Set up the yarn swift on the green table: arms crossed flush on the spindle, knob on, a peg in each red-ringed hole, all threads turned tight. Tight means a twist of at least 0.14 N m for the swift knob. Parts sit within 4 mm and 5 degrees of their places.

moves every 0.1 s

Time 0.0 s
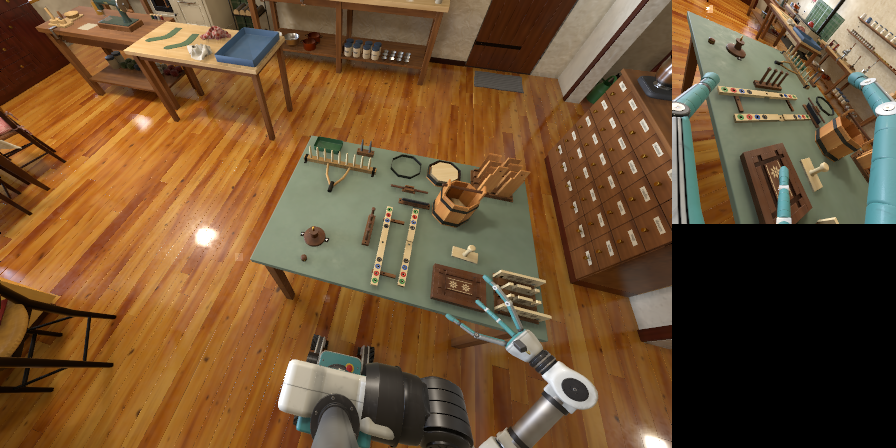C559 R607703301452531582584489553175t500404700i583548700m417548700e587729189

R499499500
B502504500
B507515500
B515529500
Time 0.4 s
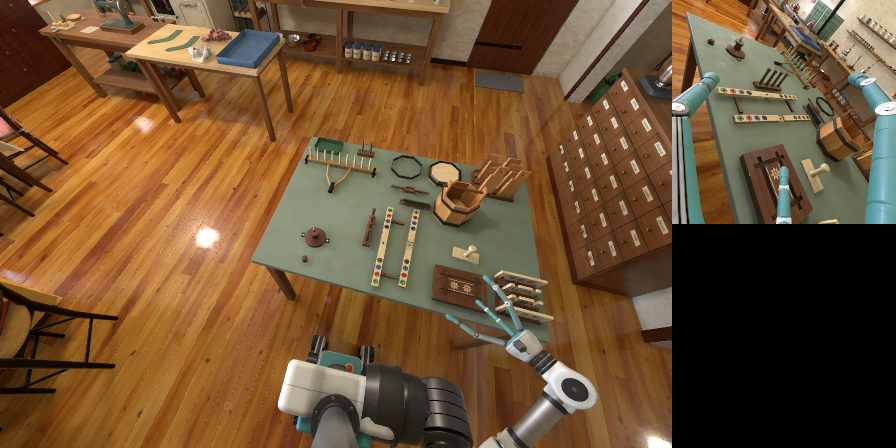C559 R604704302452530582584490553175t500404700i583548700m417548700e585729189

B521542501
B525550501
B525552501
B524548500
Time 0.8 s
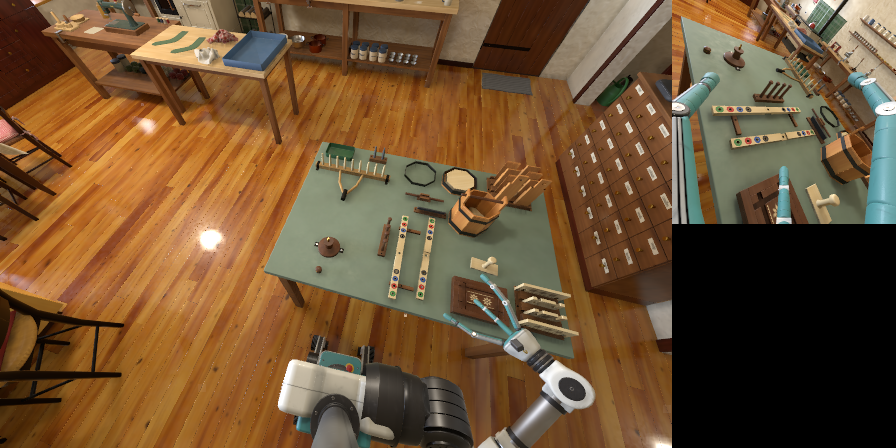C559 R604703301452531582584489553175t500404700i583548700m417548700e588729187

B520538500
B514525500
B506510501
hold
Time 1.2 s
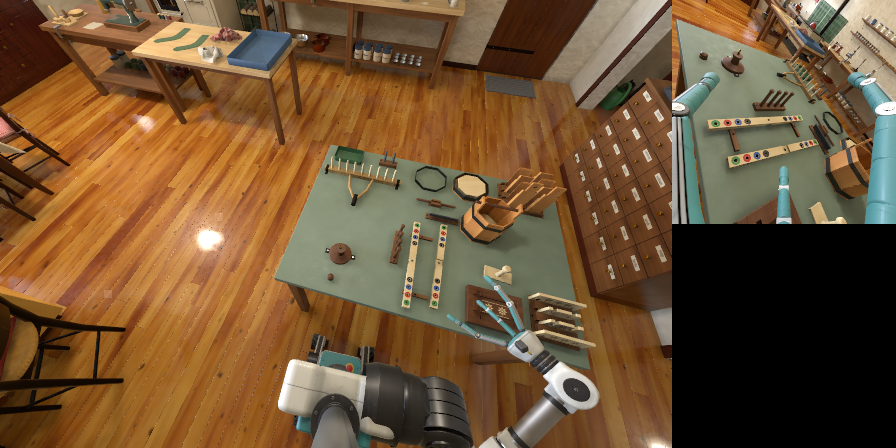C559 R610703300452531582584489553175t500404700i583548700m417548700e592729187

hold
hold
hold
hold
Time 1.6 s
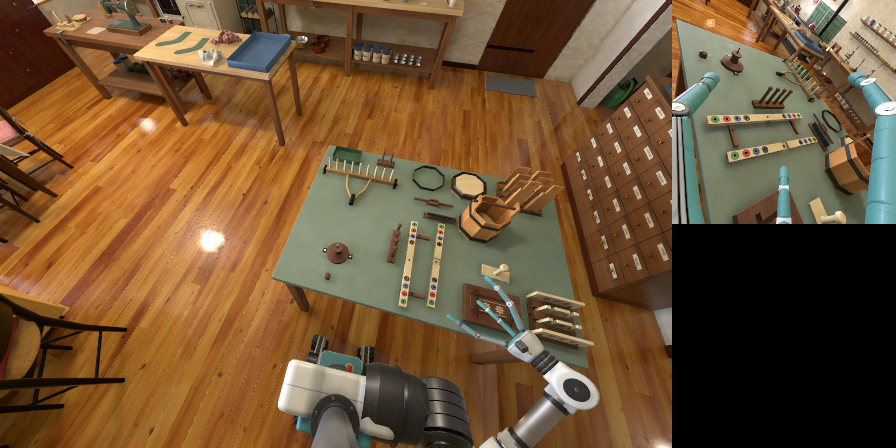C559 R607703301452530582584489553175t500404700i583548700m417548700e587729189

hold
hold
hold
hold
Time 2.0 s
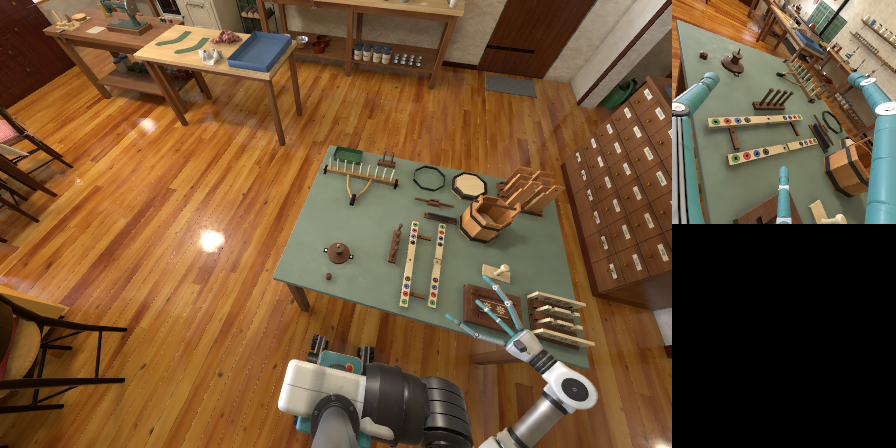C559 R607703301452531582584489553175t500404700i583548700m417548700e588729189

hold
R499499500t500502499i498499499m502499499
Rt500516504
Rt500521505i497498499m503498499
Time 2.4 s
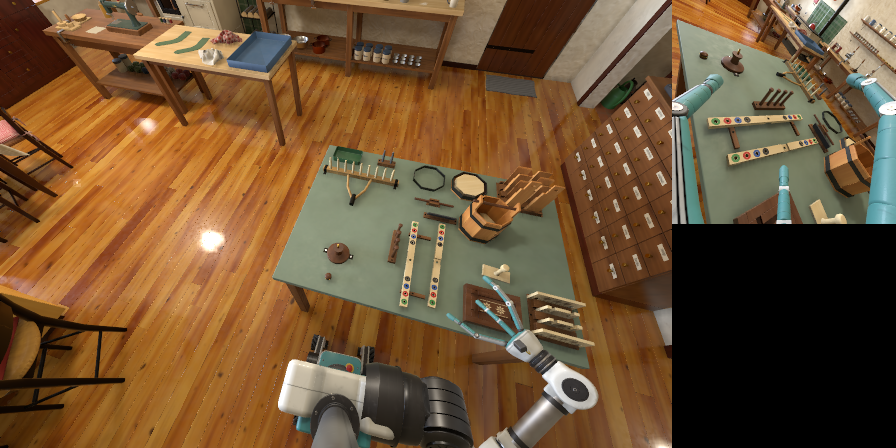C559 R607703301452531582584489553170t500413702i581547699m419547699e587729189

Rt500521504i495497500m505497500
Rt500522504i494496501m506496501
Rt500522502i493496501m507496501
Rt500522501i493496500m507496500
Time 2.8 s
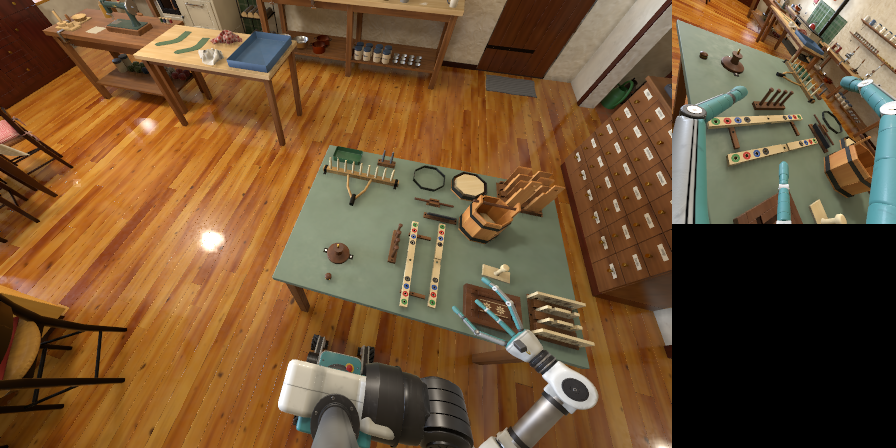C559 R607703301452531582584489553139t500443706i574542700m426542700e587729189

Rt500522500i494497500m506497500
Rt500521499i496498500m504498500
Rt500521498i498499500m502499500
Rt500515497
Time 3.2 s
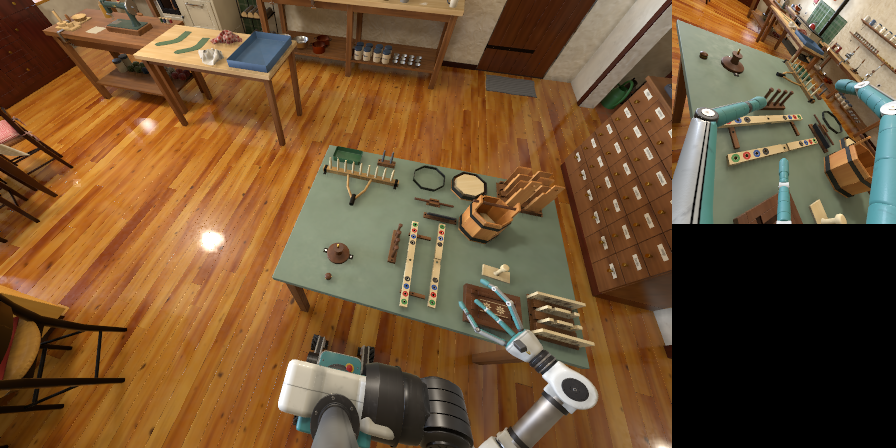C559 R607703301452531582584489553113t500470705i568539699m431539699e587729189

Rt500511497
Rt500508496
Rt500508496
hold
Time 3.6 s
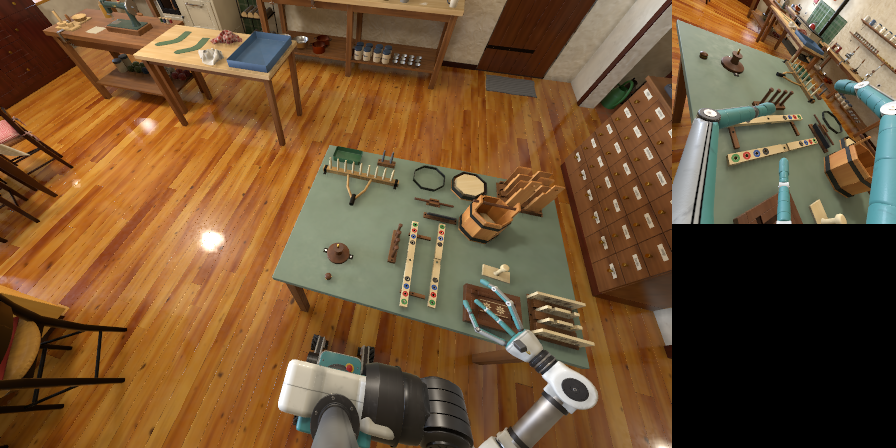C559 R607703301452531582584489553104t500481700i568539699m432539699e587729189

Rt500502499
R497498500
hold
R497498500
hold
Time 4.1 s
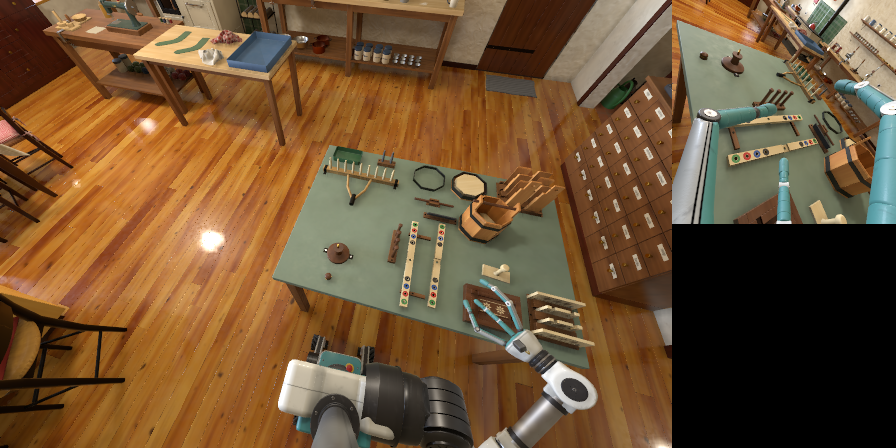C559 R606703301452531582584489553104t500482699i568539699m432539699e587729189

hold
R498501511498501501500
R497504524494503501500
R496507540489505501500
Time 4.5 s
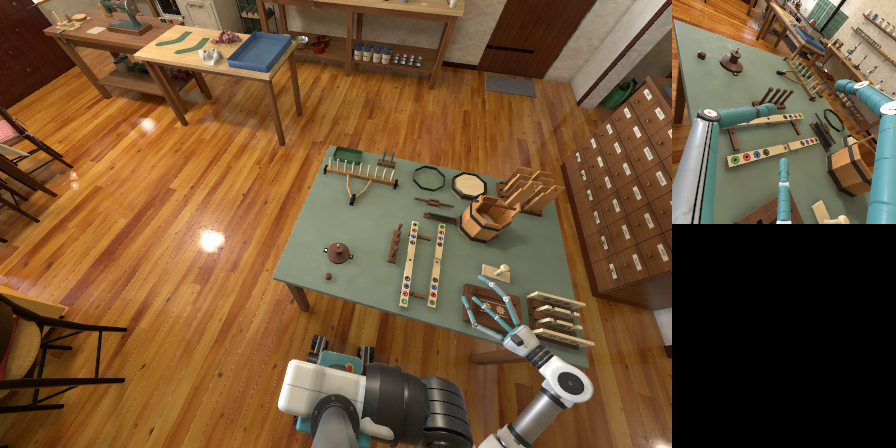C559 R606704306453533582585492552104t500482699i568539699m432539699e589728190

R495508550484508501500
R494508552481509500500
R494507551480511498500
R494506548480511496500
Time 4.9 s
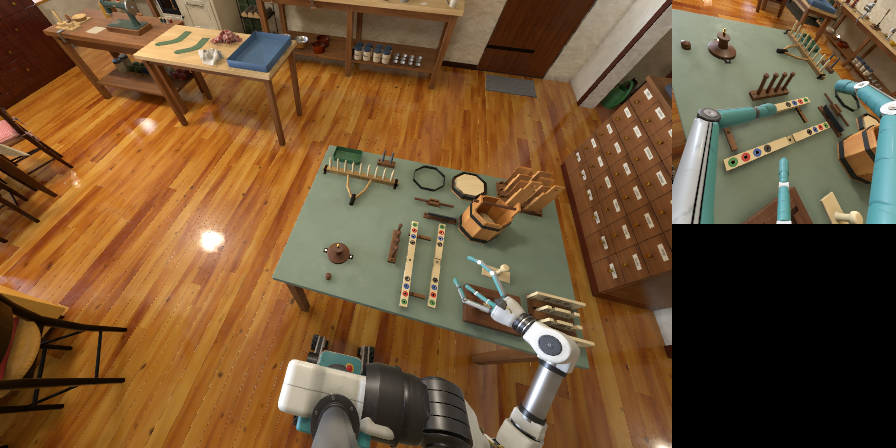C559 R605708323461551577590503544104t500482699i568539699m432539699e604721196

R493505546480511495500
R493505543481511494500
R493505542481511494500
R493505540482512493500
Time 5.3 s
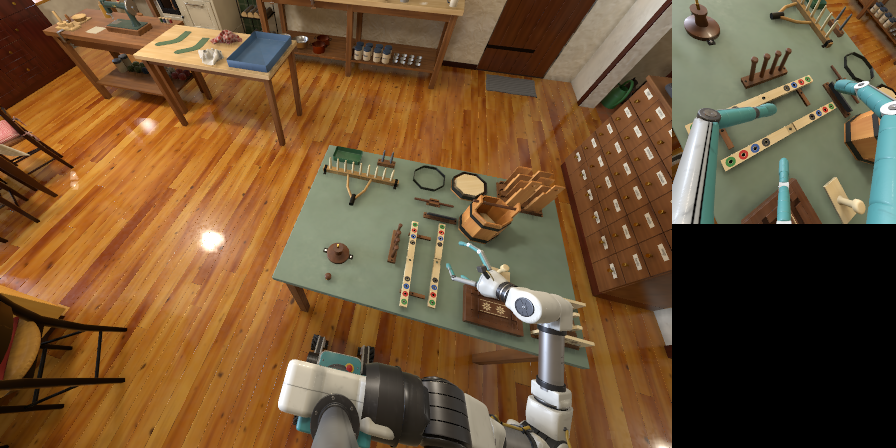C559 R603712337474570566595505532104t500482699i568539699m432539699e624704208

R494505539483512493500e544435550
R495505534486511493500e533442547
R497506529488510494500e518467547
R497506525490509495500e505493548
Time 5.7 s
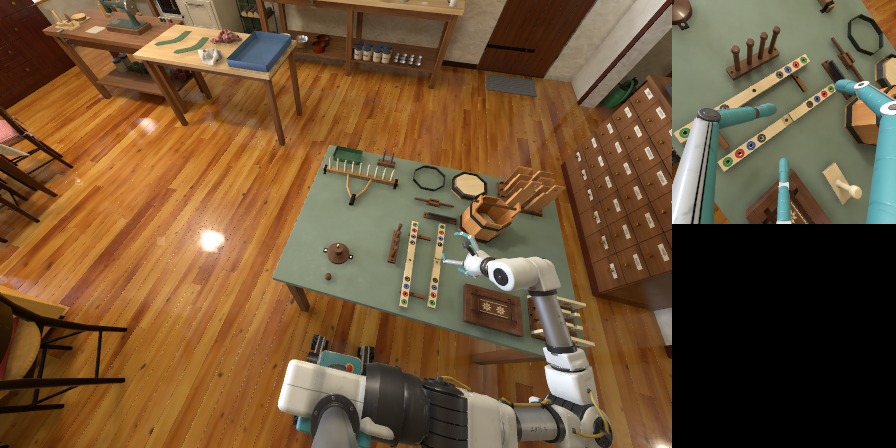C559 R603715347487581557598502520104t500482699i568539699m432539699e637684225

R496507528490510495500
R495509535488512494500
R496513540486513493500
R497518542485514493500
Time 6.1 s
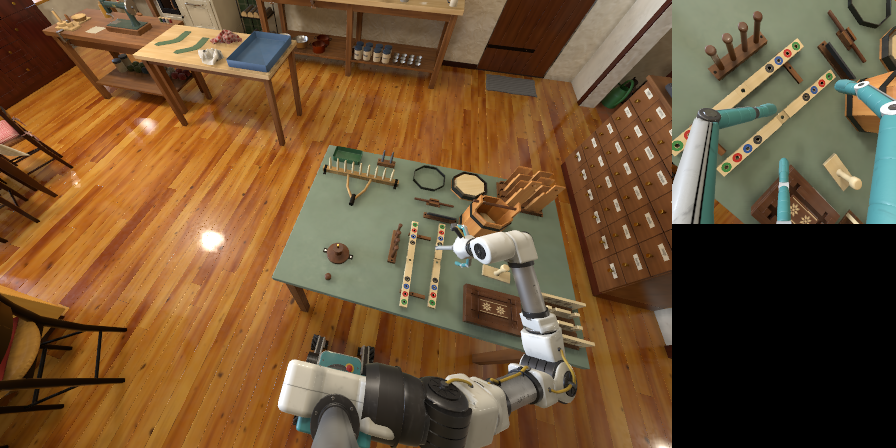C559 R603720359500590543600497505104t500482699i568539699m432539699e633689248

R500523533484514494500
R505527517483514496500
R509531501482513499500
R512535490483513504500e494501512
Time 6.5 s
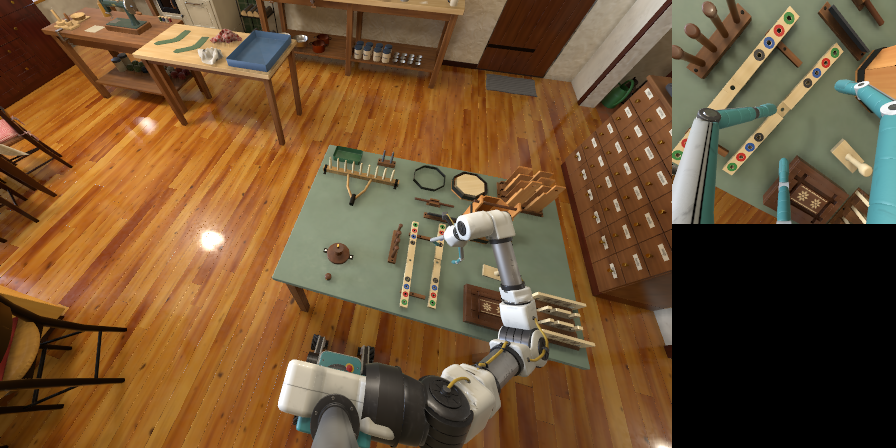C559 R607730363509597523599493490104t500482699i568539699m432539699e627692266

R512539485484514507500e499497504
R511543486485514508500e499499503
R508545490486514507500
R504545494489512506500
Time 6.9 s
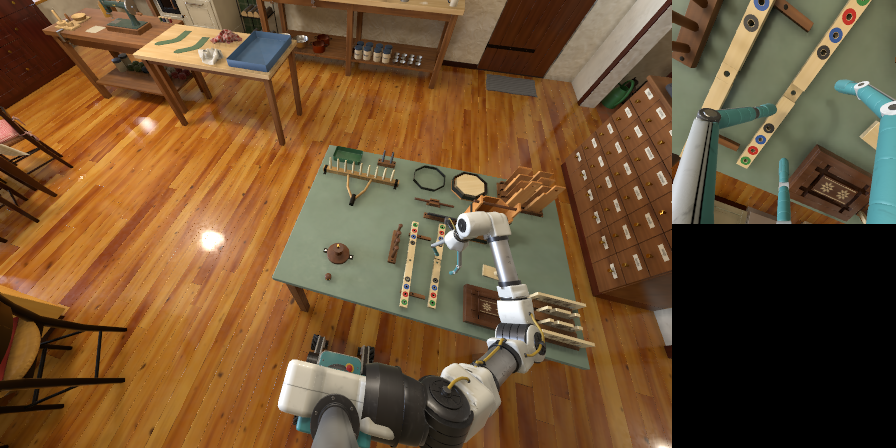C559 R610746358502600504597499475104t500482699i568539699m432539699e626692268

R501540497493509504500
R500530498
R499519499
R499509499
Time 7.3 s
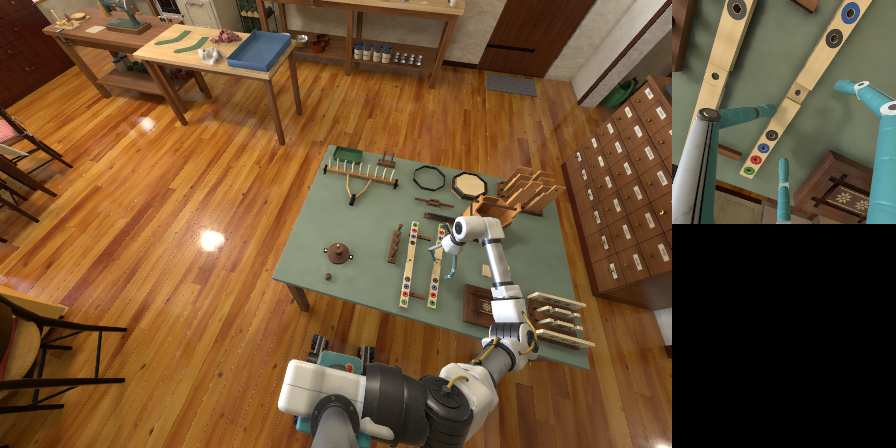C559 R610756357499600500595500469104t500482699i568539699m432539699e623696269

hold
R499499499
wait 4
R499498499
hold
hold
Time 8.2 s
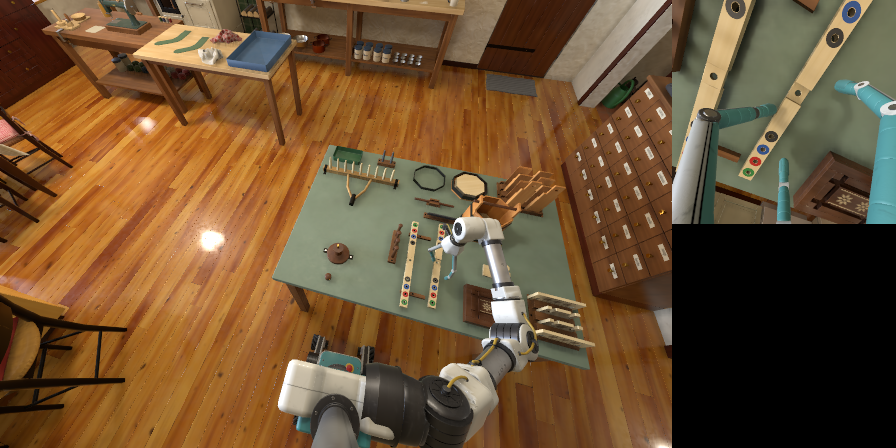C559 R610757357500600500595500469104t500482699i568539699m432539699e623696269

R499488499
R499477499
R499461499
R498451499e511470506
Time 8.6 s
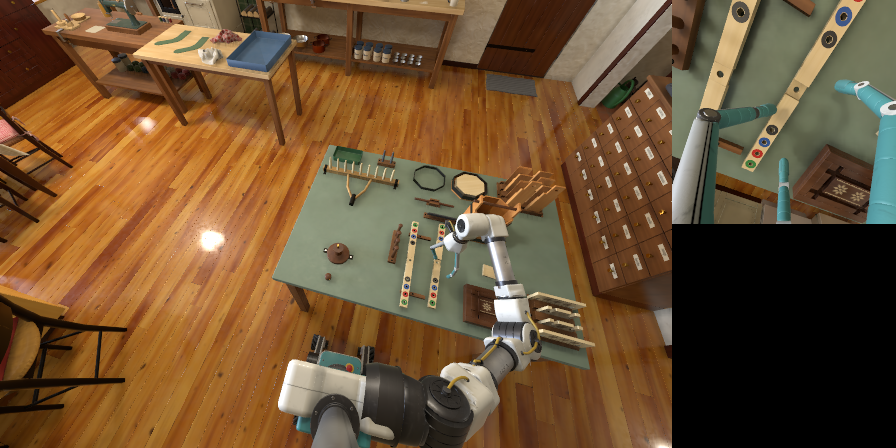C559 R610749357500600500595500469104t500482699i568539699m432539699e624694269

R498443500e514461507
R499440499e515454507
R499440499e513453507
R499441499e512452505
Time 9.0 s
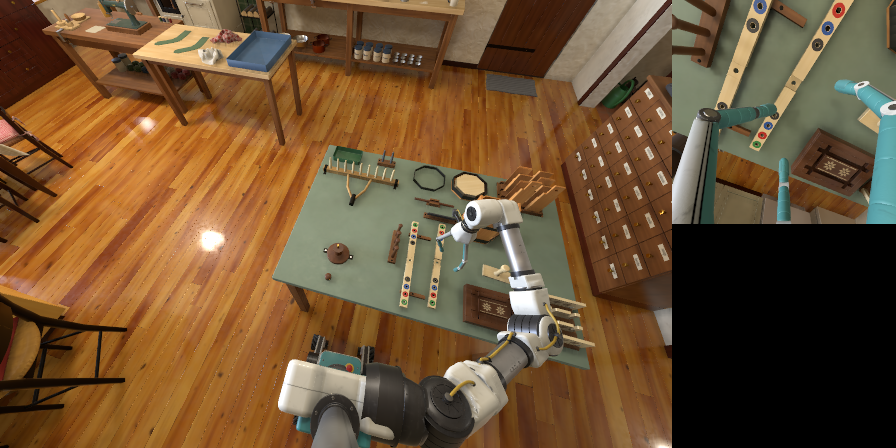C559 R610729357500600500595500469104t500482699i568539699m432539699e629680272

R499447498e509455505
R499455498e507462502
R499466499e504472502
R499476499e503480500
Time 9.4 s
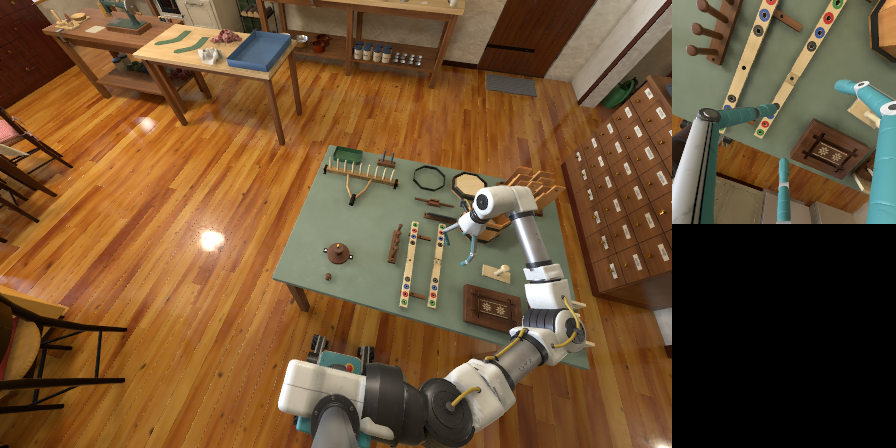C559 R610715357500600500595500469104t500482699i568539699m432539699e632666273

R498486499
hold
hold
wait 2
R499498500501500499500
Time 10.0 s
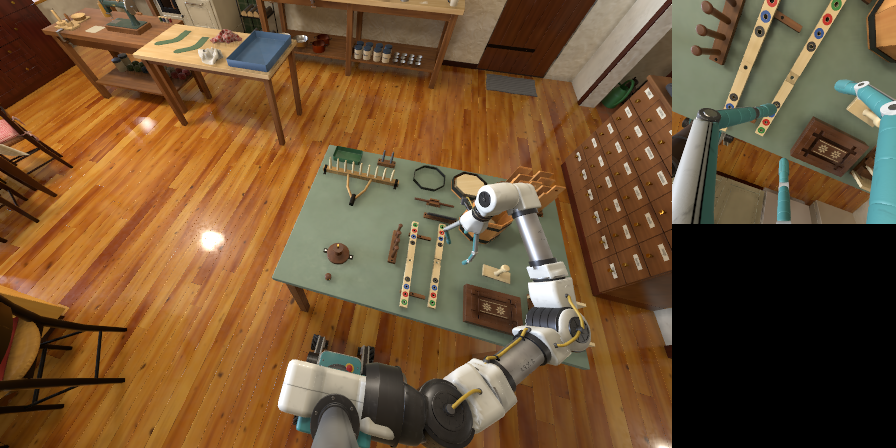C559 R610712357500600500595500469104t500482699i568539699m432539699e632663273

R500494500503500497500e503494495
R501490500506500494500e506486490
R501486498509499491500e509477484
R500485495511498490500e512472476
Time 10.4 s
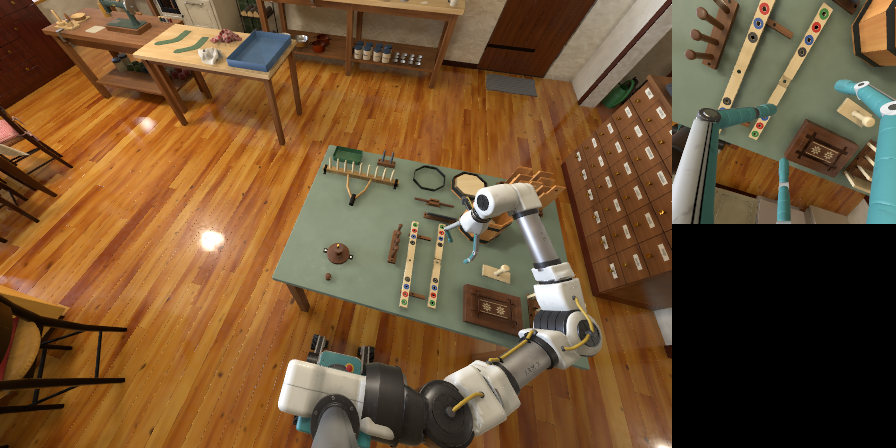C559 R611710357507599507595495469104t500482699i568539699m432539699e633659271

R498486491513498490500e513470470
R496490487513498492500
R494494483512498494500
R491499481511498497500
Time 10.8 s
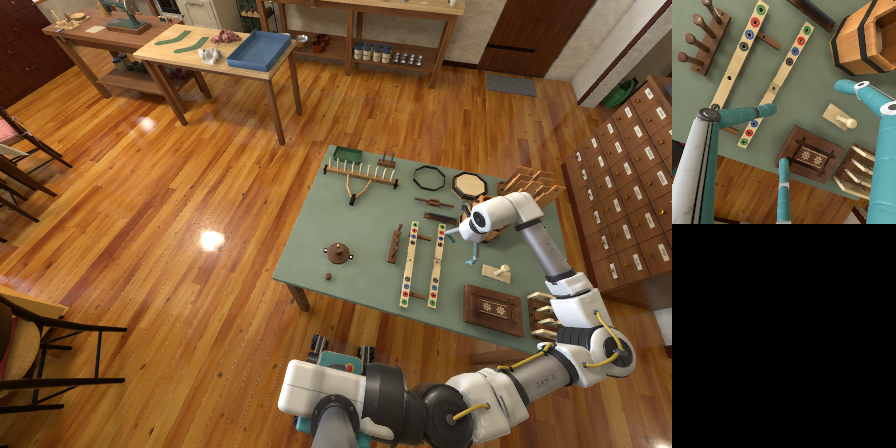C559 R611706355516597521595491470104t500482699i568539699m432539699e638651261

R490502482509498499500
R490503484506499500500
R492502489504499501500
R495500494
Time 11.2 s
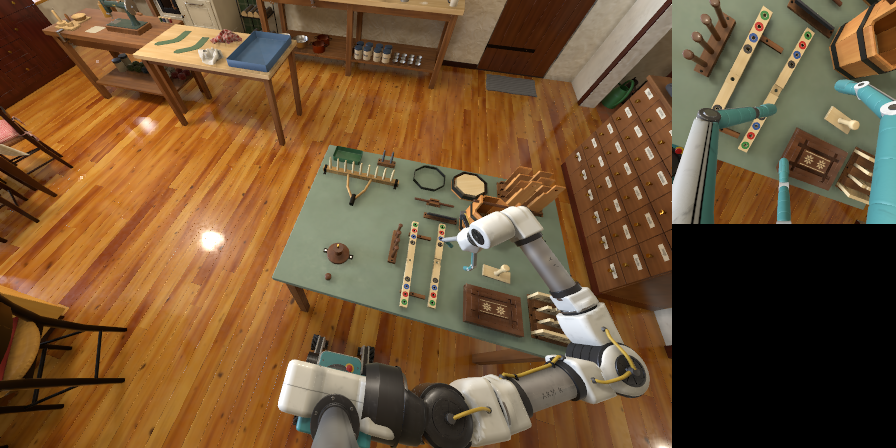C559 R608707350516594530596493471104t500482699i568539699m432539699e640652253

Re501479492
Re500479495
Re500479496
Re500479496
R498499499
R499504501499500500500
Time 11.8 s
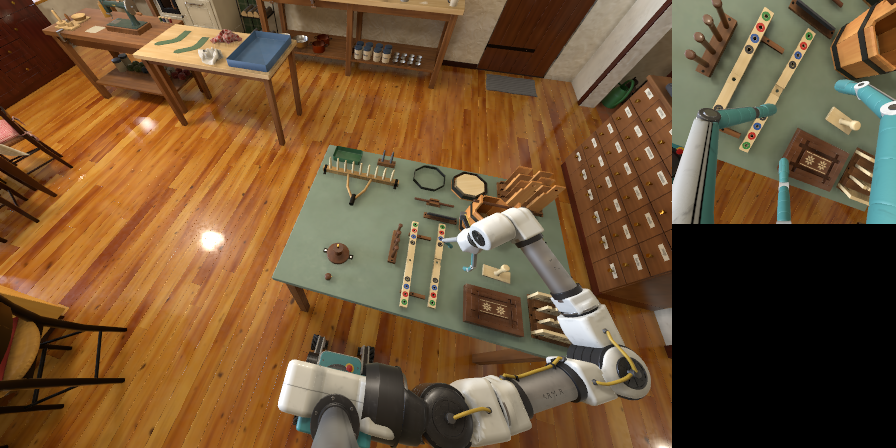C559 R608707350515594530596493471104t500482699i568539699m432539699e640652252

R500514503497500501500
R501530508494501503500
R502545512491501505500
R503556515488502506500
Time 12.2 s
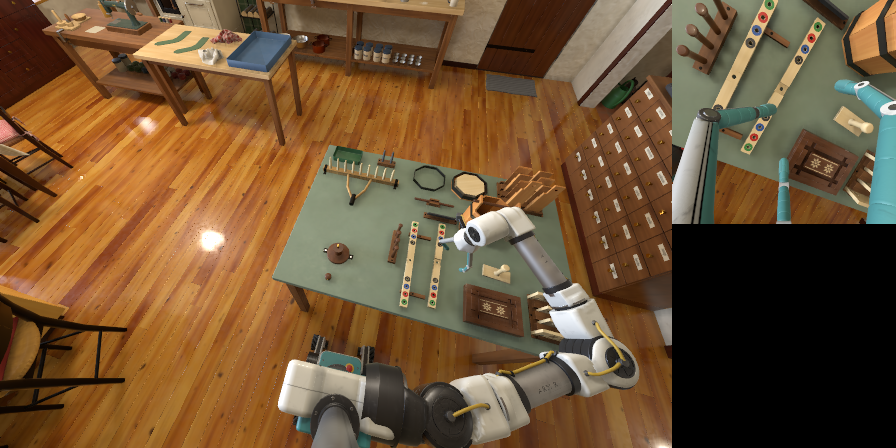C559 R609718353512597522596495471104t500482699i568539699m432539699e639655256

R504562515487502507500
R504563513487502507500
R503564511488501507500
R502560507489501506500
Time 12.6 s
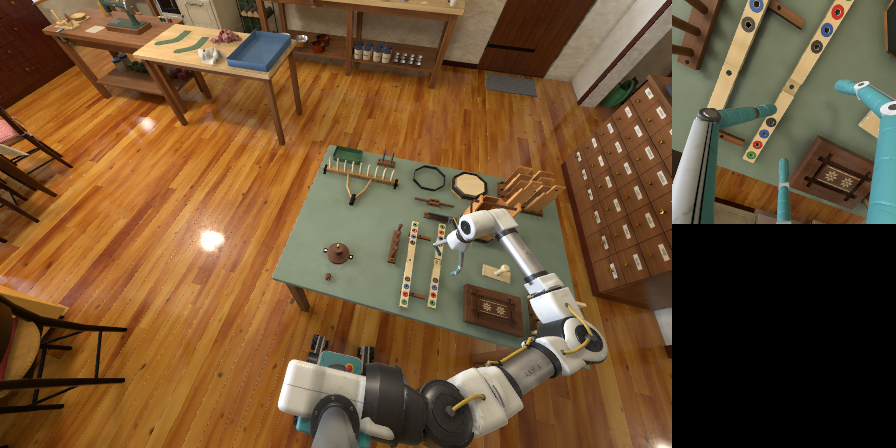C559 R610738356505600508595498470104t500482699i568539699m432539699e635662265

R501553505491501505500
R500541502
R499529500e495509508
R499517499
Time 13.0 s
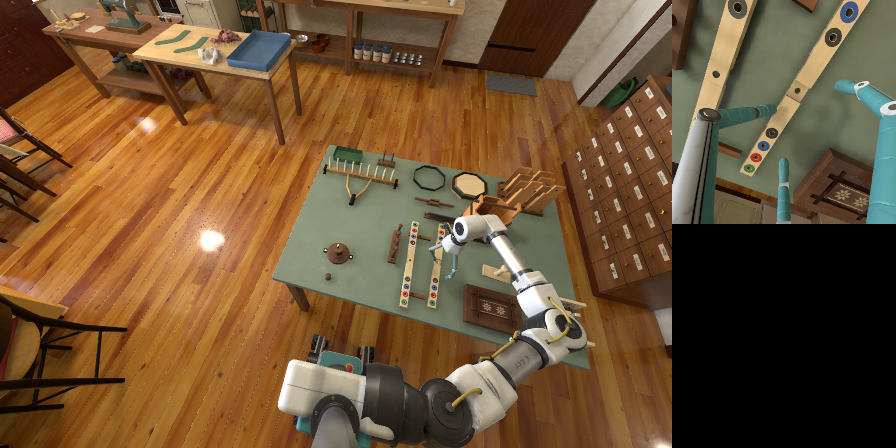C559 R610754356500600500595500469104t500482699i568539699m432539699e632668271

R498507500500500500500
hold
hold
hold
hold
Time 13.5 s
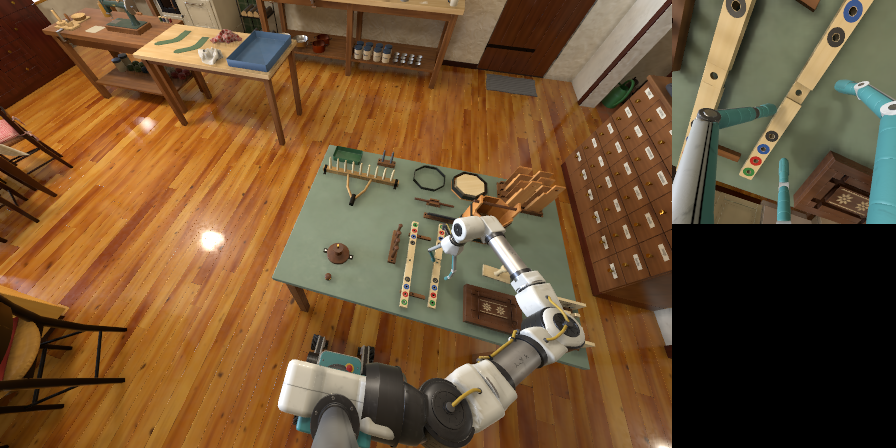C559 R610757357500600499595500469104t500482699i568539699m432539699e632669272

R500505499
R500514499
R501526498501501500500
R500533498
